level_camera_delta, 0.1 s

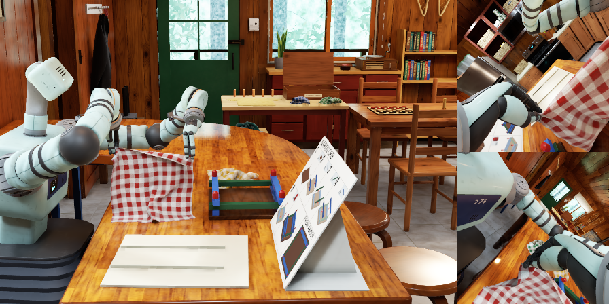R -349 426 1695, 0 100 8, 3 -8 100, 0, tips 11 45 103, 18 36 103, 4 45 108. L -119 436 1685, 0 97 -25, -1 25 97, 0, tips 9 -35 104, 18 -40 105, 1 -42 105. Base. Camera 1626, 0 24 97, 100 0 0

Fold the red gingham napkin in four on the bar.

R501514519498500500500t506524486i497486492m500485492 L500514520504500499500t507474486i498516492m503509495 B500500500
